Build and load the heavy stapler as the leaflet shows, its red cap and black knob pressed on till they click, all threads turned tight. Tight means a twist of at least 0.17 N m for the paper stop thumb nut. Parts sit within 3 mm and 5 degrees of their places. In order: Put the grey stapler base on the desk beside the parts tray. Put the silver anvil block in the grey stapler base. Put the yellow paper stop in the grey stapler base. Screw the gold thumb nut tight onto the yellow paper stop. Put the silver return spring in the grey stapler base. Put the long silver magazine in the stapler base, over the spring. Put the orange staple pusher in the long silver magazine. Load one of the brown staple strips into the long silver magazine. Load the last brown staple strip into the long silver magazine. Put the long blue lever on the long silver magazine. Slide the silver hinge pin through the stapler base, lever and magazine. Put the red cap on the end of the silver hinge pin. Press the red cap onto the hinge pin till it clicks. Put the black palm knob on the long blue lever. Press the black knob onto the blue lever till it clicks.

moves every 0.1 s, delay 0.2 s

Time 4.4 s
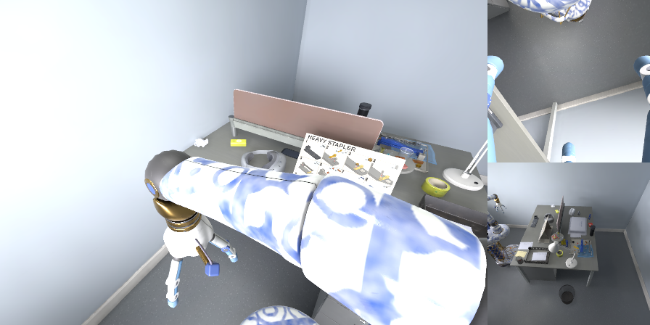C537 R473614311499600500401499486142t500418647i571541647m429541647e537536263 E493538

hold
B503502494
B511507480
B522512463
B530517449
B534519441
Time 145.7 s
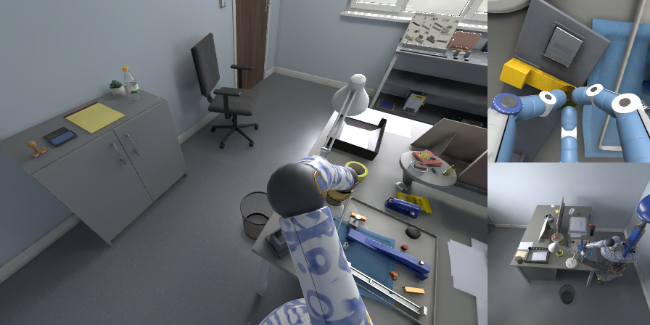C545 R571681352500600500540500408010t500488643i512506644m487507644e520574307 E531546

hold
R498502501500503500500
R498502501500523500500
R498502501501540500500
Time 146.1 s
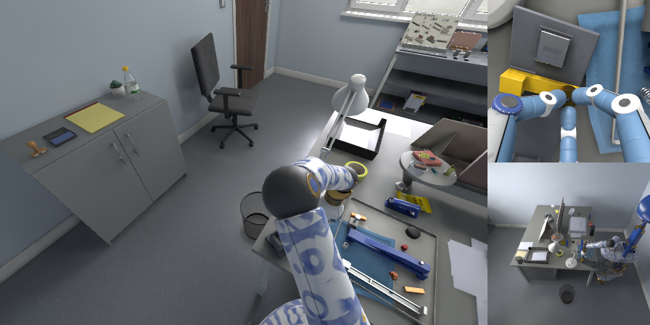C545 R571681352500600500535500406010t500488643i512506644m487507644e519574307 E531546

R498502501501531500500
hold
hold
hold
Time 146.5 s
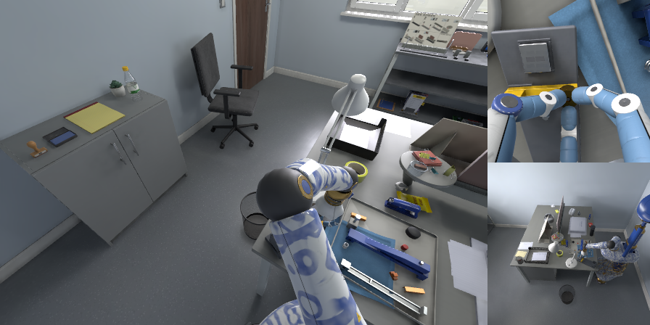C545 R571681352500600500496500400010t500488643i512505644m488507644e517577307 E531546

R499502501500518500500
R499502502501533500500
R499502502501524500500e493508502
hold
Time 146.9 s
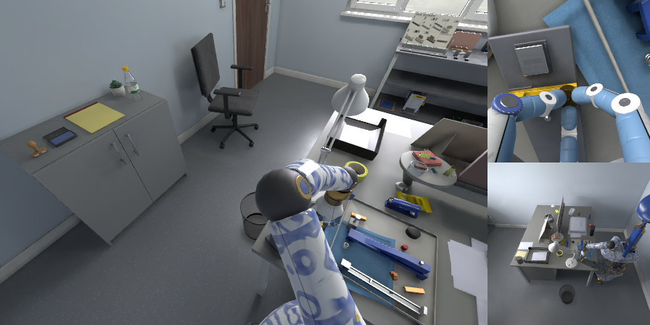C545 R571681352500600499485499401011t500488643i513505644m488508644e516578307 E531546

R500502501
hold
R500502501501501501500i457479454m537475455
Rt500523483i464483469m530479470
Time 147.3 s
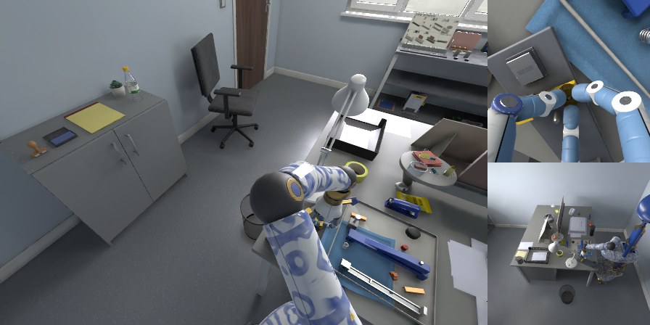C545 R571681352500600499465499406011t500488643i515504644m490509644e514580307 E531546

Rt500504497i486496492m509491492
Rt500489503i504506502m490502502
Rt500486504i508508503m487504503
Rt500484505i509510503m485504503
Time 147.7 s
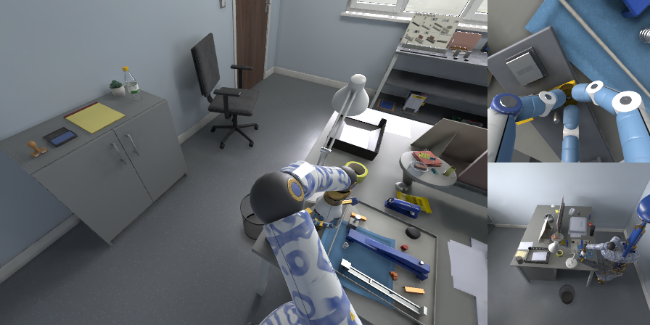C545 R570681352500600499464499407012t500488642i515504644m490509644e514580308 E531546

R501502500500500500500t500491503i508510503m489504503
Rt500499501i503505501m497501501
R500498500t500502500i500501500m501500500
R500490500i498498500
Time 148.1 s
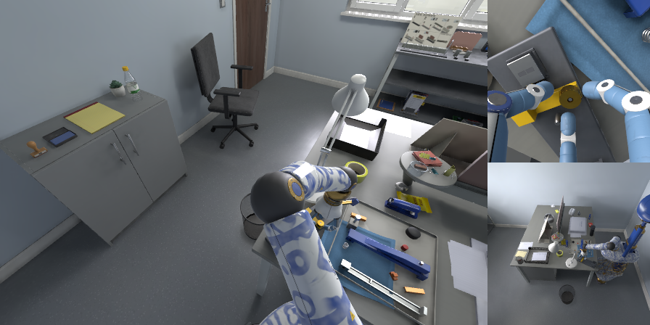C545 R571682352500600500464500407038t500473647i523514647m476513647e514580308 E531546

R500481499
R500473499
R500470500
R500480500
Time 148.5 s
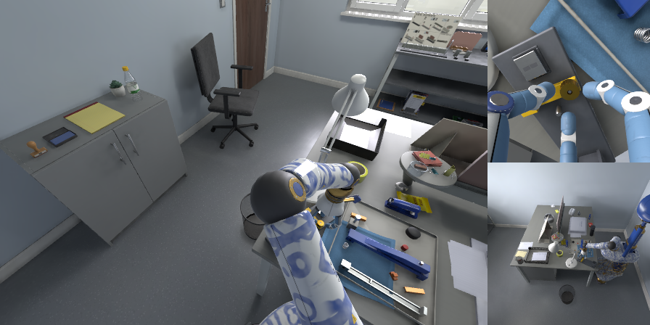C545 R571676352500600500464500407035t500475647i522513647m478513647e514578306 E531546

R500493500
hold
hold
hold
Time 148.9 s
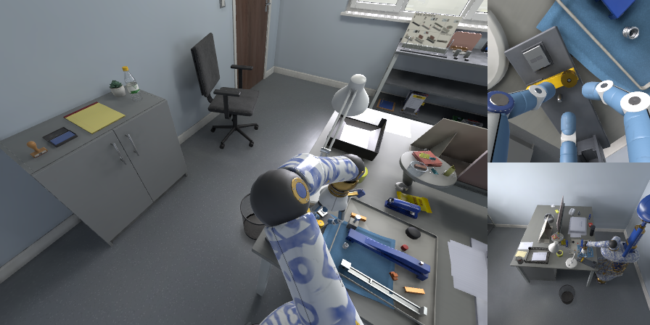C545 R571669352500600500464500407035t500475647i522513647m478513647e514573303 E531546

Re512488497
R501501499e525475493
Re532471491
R500500500e532475490
Re532479491
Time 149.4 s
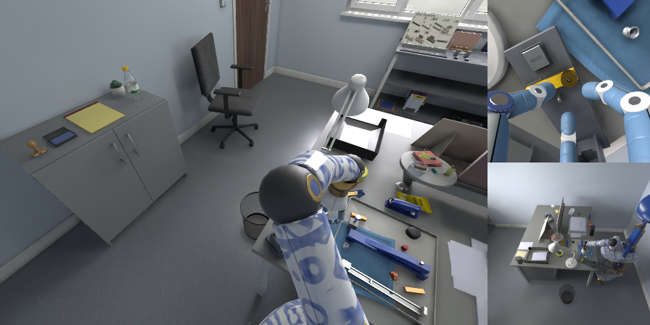C545 R571669352500600500464500407035t500475647i522513647m478513647e519568302 E531546

R500500500e532482491
Re532485492
Re529489493
hold
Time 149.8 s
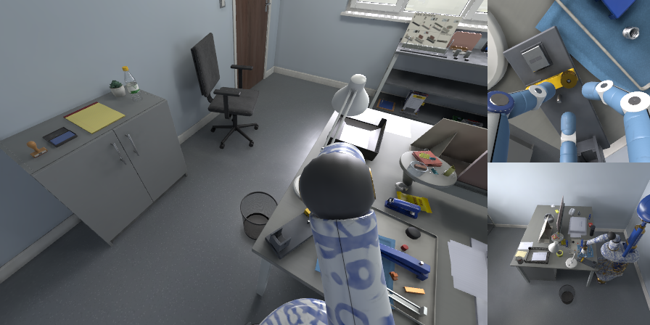C545 R571669352500600500464500407035t500475647i522513647m478513647e533558298 E531546

hold
hold
R503490497500495500500t500502499i498499499m501499499
R505481494500488500500t500506498i493496497m506496498e501491490
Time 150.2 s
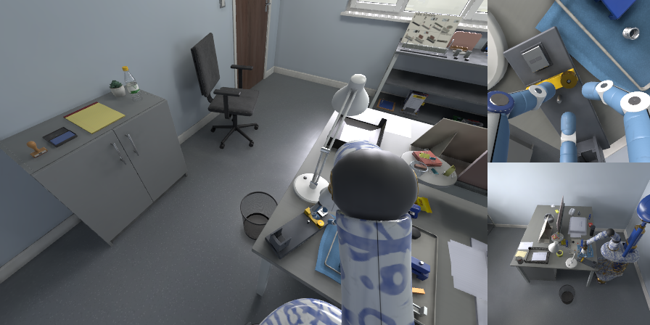C545 R571669352500600500464500407035t500475647i522513647m478513647e540555296 E531546

R506484494499478501500t500502500i498499500m502499500e503492491
R505492495499470500500t500504499i494496498m506497498
R505497495500466500500t500498501i502501501m499501501
R505497494500465500500
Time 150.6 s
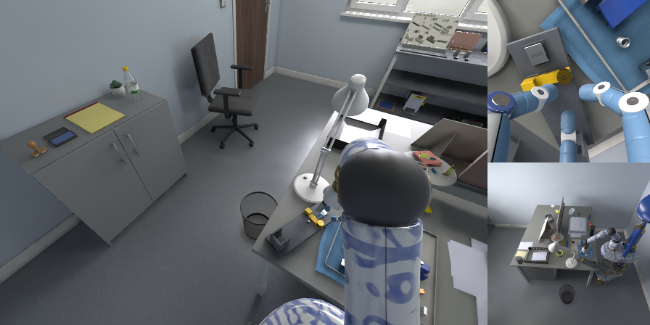C545 R572664351500600500482500402026t500479646i518510645m481510645e541552293 E531546

R505498495499465501500
R504499496499465501500
R504499496500465500500
R505498495500465500500
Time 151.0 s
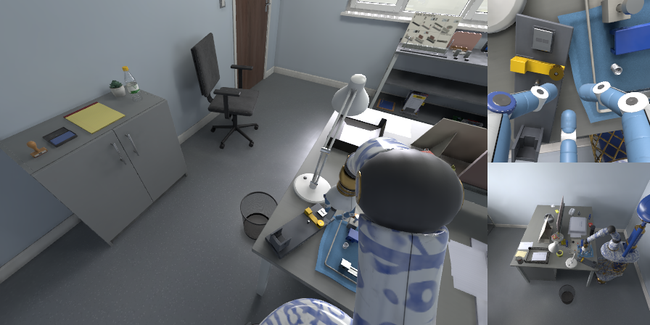C545 R574662348500600500533500406029t500477647i519511646m481511646e546550290 E531546

R505499495500465501500
R504499496500466501500
R504499496500465500500
R504500496500465500500
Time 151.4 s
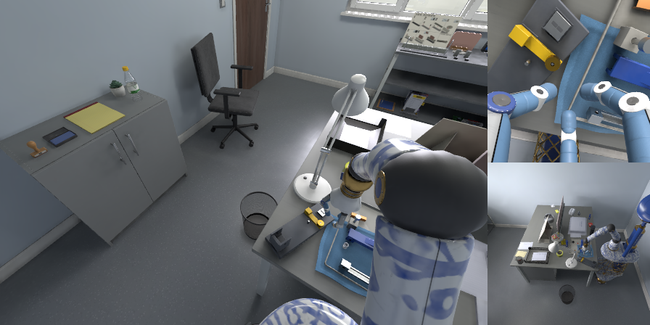C545 R577662346500600500576500435029t500477647i519511646m480511646e551549288 E531546

R504500496500465501500
R504499495499465501500
R504499495499465500500
R504500496500466500500
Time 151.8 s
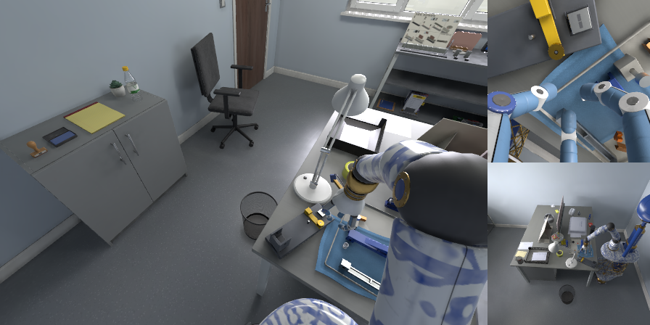C545 R578662345500600500598500483029t500477647i519511646m480511646e555547286 E531546

R504500496500466501500
R504500496500465501500
R504500496500465500500
R504500496500467500500
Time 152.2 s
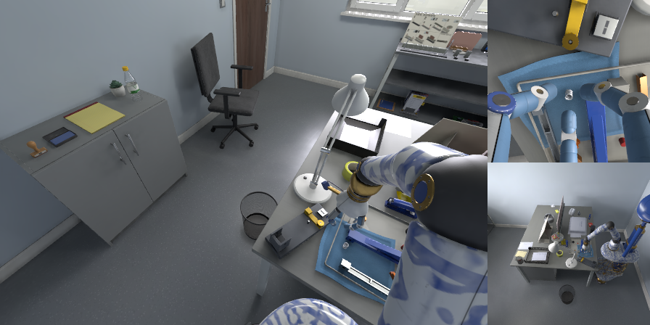C545 R580662343500600500594500534029t500477647i519511646m480511646e559547284 E531546

R503500497500480500500
hold
hold
hold
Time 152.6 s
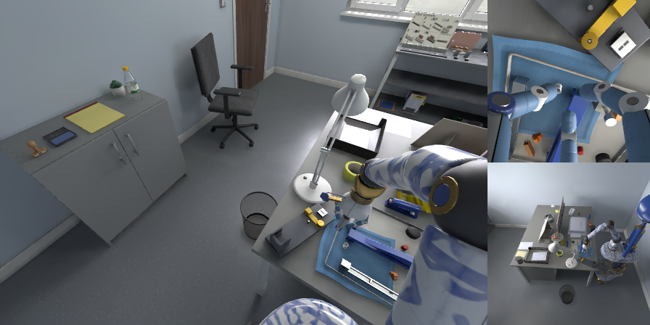C545 R582662341500600500570500571029t500477647i519511646m480511646e562546283 E531546

R502500498499485501500
R503500496499470501500
R504500496500465500500
R504500496500465500500
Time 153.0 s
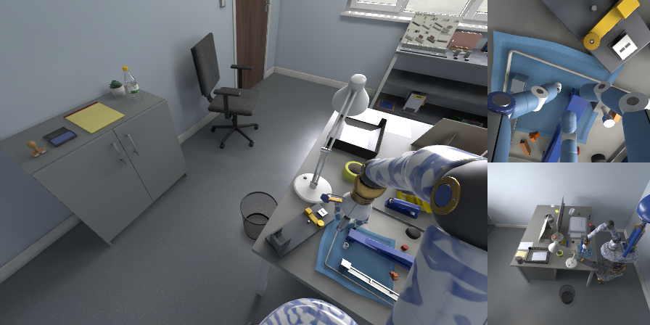C545 R582662341500600500564501577029t500477647i519511646m480511646e563546282 E531546

R504500496500465500500
R505500496500465501500
R504500495500465501500
R504501495500466500500
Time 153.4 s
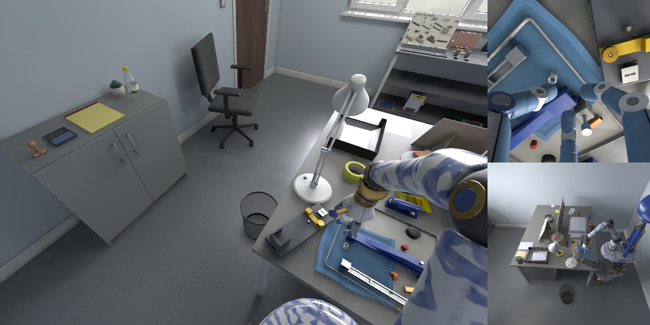C545 R584662339500600500516500599029t500477647i519511646m480511646e566546280 E531546

R504501495500465500500
R504501496499465501500
R505501496499465501500
R505501495500465500500
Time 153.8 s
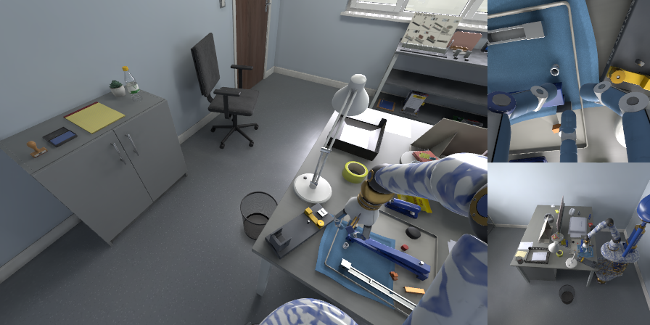C545 R586662337500600500464500593029t500477647i519511646m480511646e570546278 E531546

R505502494500465500500
R505504495500467500500
R505509495500475501500
R505512494500483501500
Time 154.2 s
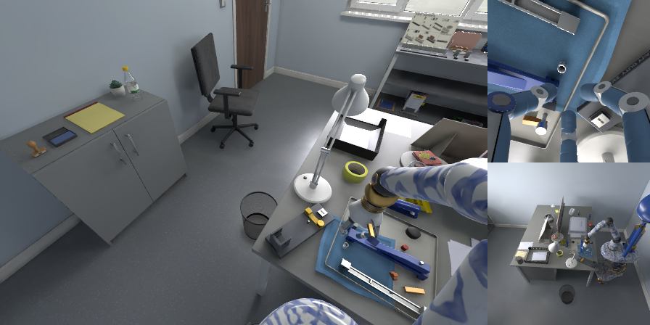C545 R588663335500600500418500557029t500477647i519511646m480511646e575546276 E531546

R504509496500491500500
hold
hold
hold
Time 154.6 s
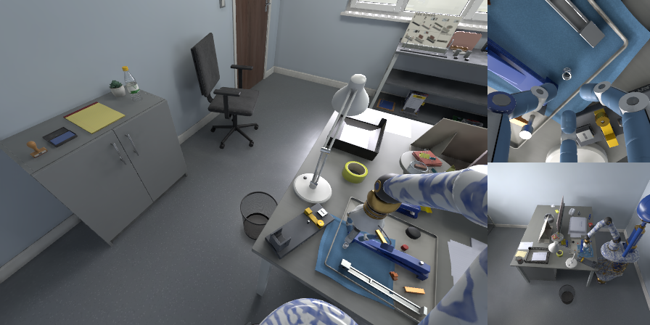C545 R590667333499600500407500538029t500477647i519511646m480511646e578547276 E531546

R500510500
R501521500
R501527501
R501528501
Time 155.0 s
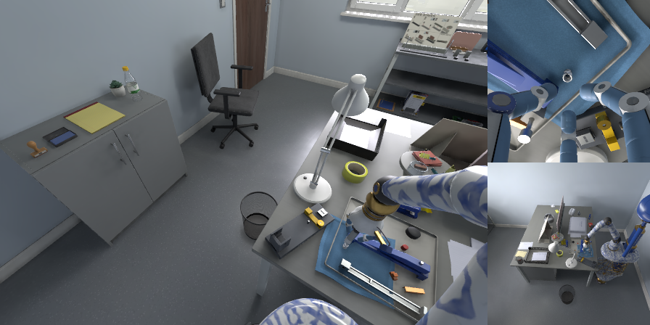C545 R590670333500600500407500538029t500477647i519511646m480511646e578548277 E531546

R501526500
R500522500
R501517500
R500513500
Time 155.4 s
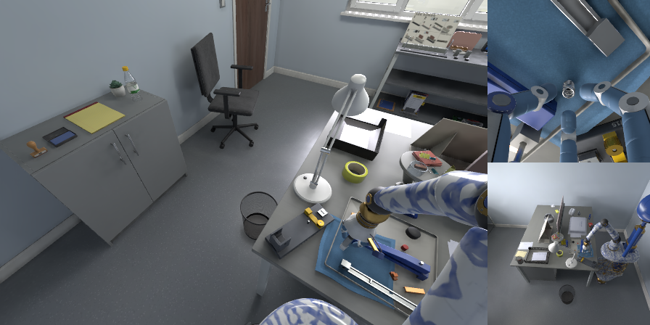C545 R591682334500600500407500538029t500477647i519511646m480511646e582554284 E531546

hold
R500502500
hold
hold
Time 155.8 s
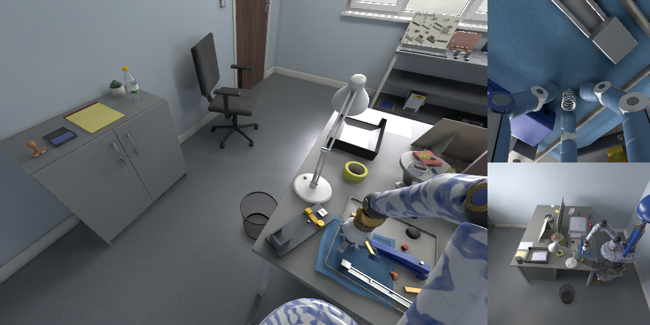C545 R591686334500600500407500538029t500477647i519511646m480511646e583557288 E531546

Rt500503500i498499500m502499500
Rt500505500i496498500m504498500
Rt500505500
Rt500505500i496498500m504498500
Rt500505500i496498500m504498500
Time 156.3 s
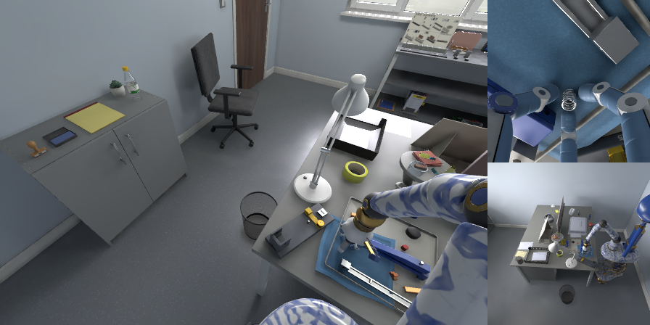C545 R591687334500600500407500538024t500480647i517510646m482510646e583557288 E531546

Rt500505500i496498500m504498500
Rt500505500i496498500m504498500
Rt500505500i496497500m504497500
Rt500501499i499499499m501499499
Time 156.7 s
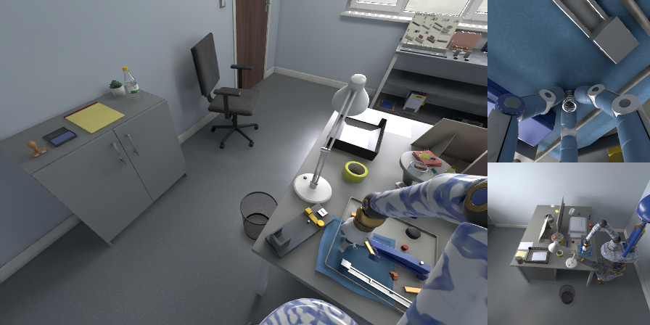C545 R591686334500600500407500538014t500486647i513508646m487508647e583557288 E531546

Rt500506496i492495495m509495495
Rt500512493i484491490m516491490
Rt500516491i480489487m520489487
hold
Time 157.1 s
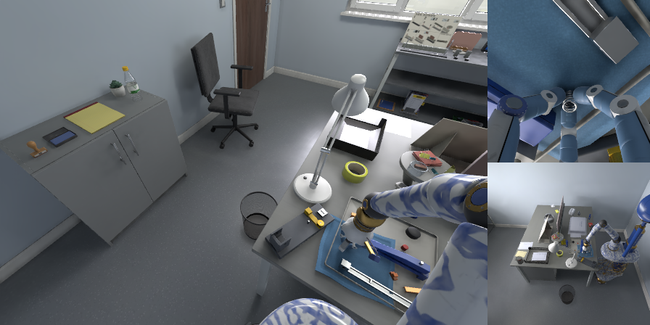C545 R591686334500600500407500538011t500487646i512507646m488507646e583557288 E531546

Ri482490488
hold
Rm519488487
Ri482491489
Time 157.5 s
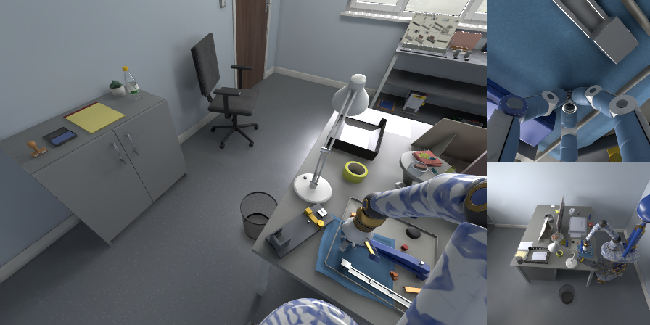C545 R591686334500600500407500538009t500489646i511506645m488507646e583557288 E531546

R500498500
R500491500
R500483500
R500476499
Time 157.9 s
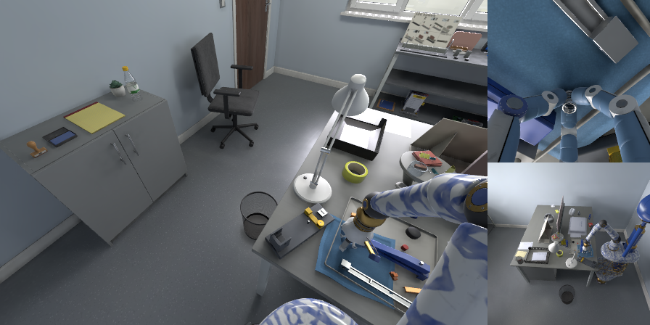C545 R591686334500600500407500538009t500489646i511506645m488507646e583557287 E531546

R500473500
R500482500
R500493500t500514493i482492489
hold
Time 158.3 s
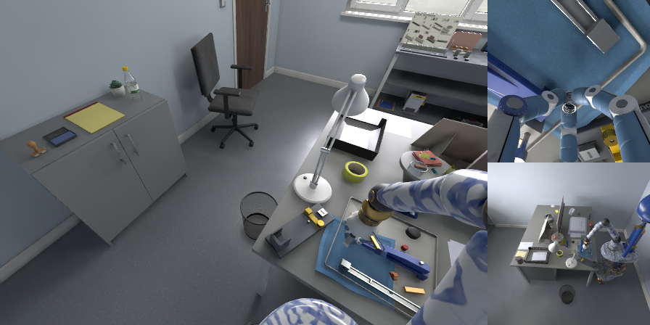C545 R591676334500600500407500538009t500489646i511506645m488507646e581552282 E531546

hold
R500487500
R498474502500499500500
R488470509500491500500
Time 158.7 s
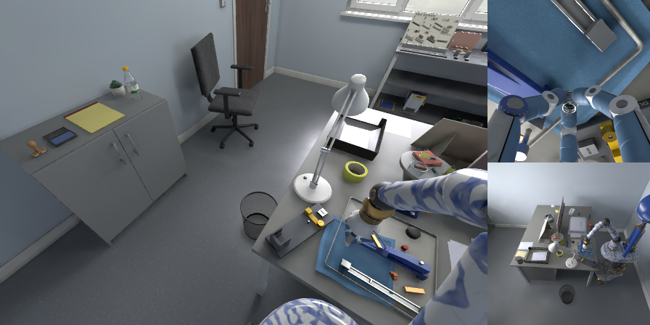C545 R591674334500600500407500538009t500489646i511506645m488507646e581551281 E531546

R476474518500482500500
R465484526499474500500
R459493530499470500500i481493489
R457501532500468501500
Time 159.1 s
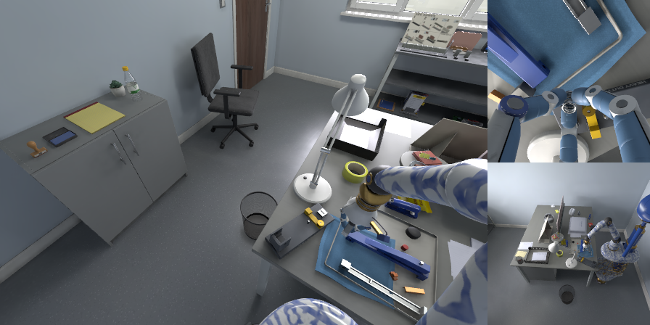C545 R581662341500600500401500514009t500489646i511506645m488507646e576548278 E531546

R458506530500469501500
R467516523500475501500
R477524516501483500500
R489526509501492500500
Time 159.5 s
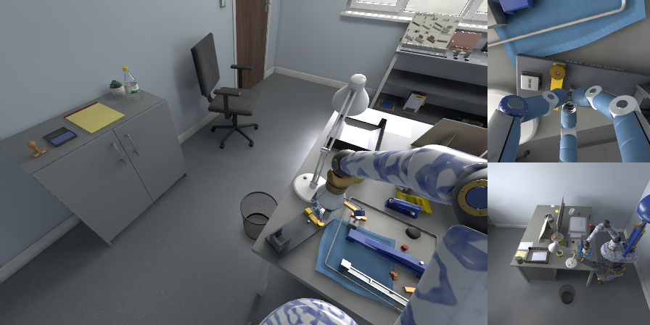C545 R564665352500600499404500471009t500489646i511507645m488507646e574554289 E531546

R496524503
R500515499
hold
hold
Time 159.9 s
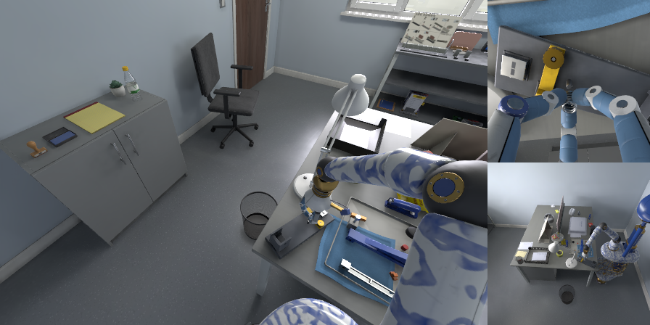C545 R560675355500600499407500464009t500489646i511507645m488507646e574558294 E531546

hold
R501505501500498500500
R501509501500497501500
R501507500
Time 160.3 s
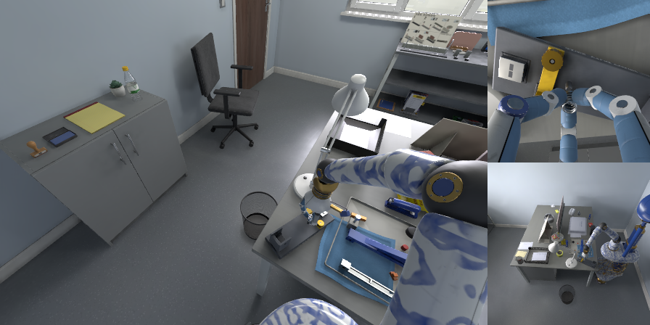C545 R561675354500600500407500464009t500489646i511507645m488507646e574559295 E531546

hold
R500500500
hold
R500500500
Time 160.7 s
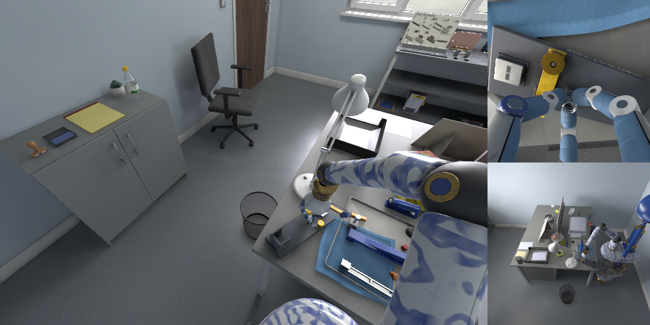C545 R561677355499600499408499462009t500489646i511507645m488507646e575560296 E531546

hold
R499501500
R499503500
R500504500
R501504500i482493490m520488486
R500504500
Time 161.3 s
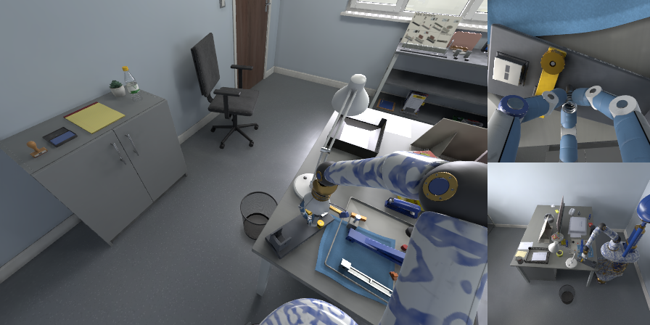C545 R561678355499600499408499462009t500489646i511507645m488507646e575561297 E531546

R500505500
R500506499
R500506500
R500505500
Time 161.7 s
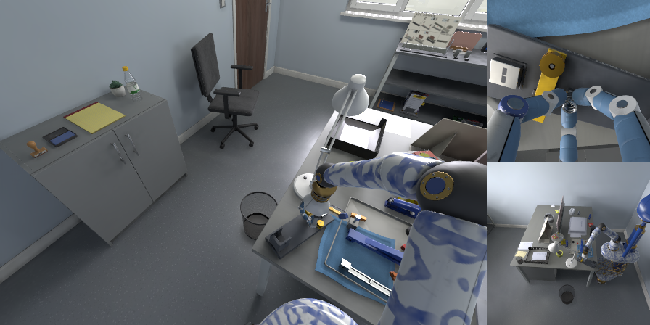C545 R561680355499600499408499462009t500489646i511507646m488507646e575562298 E531546

R500503500501500499500
hold
R499500500500500500500
R500500500
